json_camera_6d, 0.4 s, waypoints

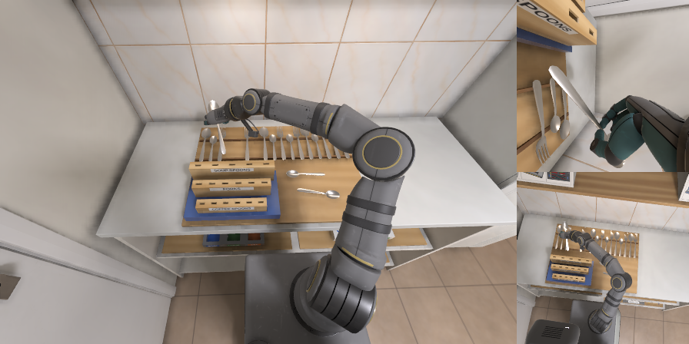R -142 -170 685, -21 -10 97, -97 16 -19, 0, tips 15 30 90, 16 46 91, 5 37 56. Base. Head -2 53. Camera 594, 0 -60 -80
{"arm": {"position": [-0.142, -0.170, 0.685], "rotation": [0.136, 0.982, 0.135, -0.968, 0.160, -0.194], "gripper": 0.000, "thumb": [0.015, 0.030, 0.090], "index": [0.016, 0.046, 0.091], "middle": [0.005, 0.037, 0.056]}, "base": [0.000, 0.000, 0.000], "head": [-0.034, 0.927]}

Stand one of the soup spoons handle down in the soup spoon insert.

{"arm": {"position": [-0.169, -0.155, 0.597], "rotation": [0.100, 0.874, 0.475, -0.932, 0.249, -0.263], "gripper": 0.000, "thumb": [0.016, 0.033, 0.089], "index": [0.016, 0.044, 0.090], "middle": [0.005, 0.037, 0.056]}, "base": [0.000, 0.000, 0.000], "head": [-0.034, 0.927]}
